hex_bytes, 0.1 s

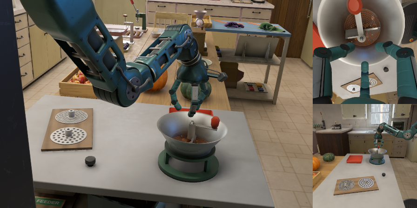R 123 422 955, -1 100 -1, -80 -1 -60, 48, tips 0 -32 152, 28 16 152, -28 16 152. Base. Camera 1430, 2 40 92, 100 -5 0

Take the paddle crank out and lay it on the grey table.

8107E683880180980CAC9800800800800800800800800800800800800
